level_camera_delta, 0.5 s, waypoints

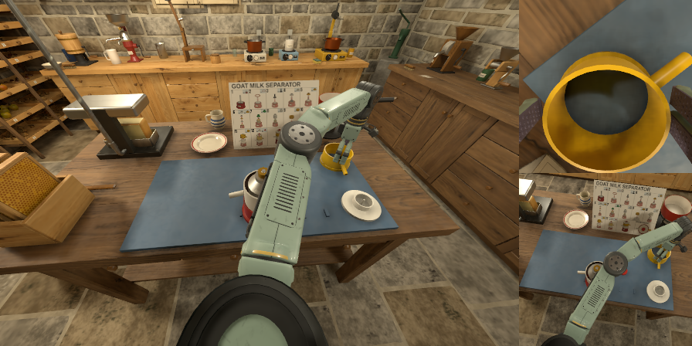R 350 463 579, 1 100 0, -50 0 -87, 120. Base. Head -5 45. Camera 529, 0 71 71, 100 0 0

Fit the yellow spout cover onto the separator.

R486512509501500501500 B500500500 E501500
